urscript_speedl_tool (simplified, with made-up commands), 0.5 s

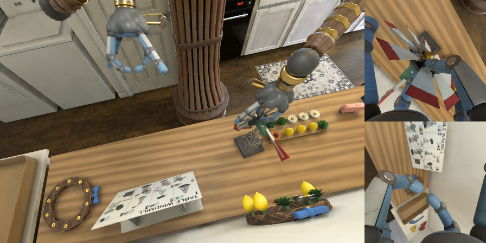R -201 404 404, -6 76 -64, -60 -54 -59, 17, tips 0 -19 163, 146 0 158, 0 18 163, -146 0 157. L 291 678 375, -14 99 -7, -33 2 94, 11, tips 0 13 177, 119 0 175, 1 -17 177, -119 0 175. Base. Camera 1754, -8 88 46, 100 9 0

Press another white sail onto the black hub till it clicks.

right: speedl(in_tool([0.000, 0.000, 0.000, 0.00, 0.00, 0.00]), a=5)
right: rq_move(231)
right: set_thumb([0.000, 0.000, 0.000])
right: set_index([0.000, 0.000, 0.000])
right: set_middle([0.000, 0.000, 0.000])
right: set_ring([0.000, 0.000, 0.000])
left: speedl(in_tool([-0.017, -0.001, 0.000, 0.01, 0.40, 0.00]), a=5)
left: rq_move(255)
left: set_thumb([0.000, 0.000, 0.000])
left: set_index([0.000, 0.000, 0.000])
left: set_middle([0.000, 0.000, 0.000])
left: set_ring([0.000, 0.000, 0.000])
set_base([0.000, 0.000, 0.000])
